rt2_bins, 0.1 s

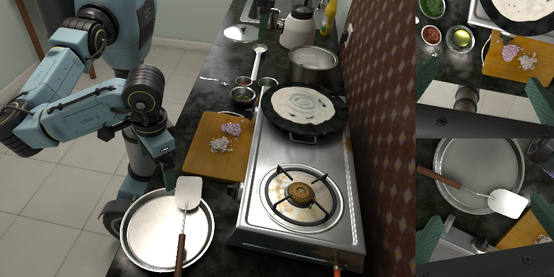R 316 -523 243, -1 0 -100, -73 69 1, 110. L 487 -6 359, 0 0 -100, 0 -100 0, 110. Camera 529 -942 774, -16 70 -70, 97 23 0

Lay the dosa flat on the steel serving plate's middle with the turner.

0 130 124 120 128 129 143 0 128 128 128 128 128 128 0
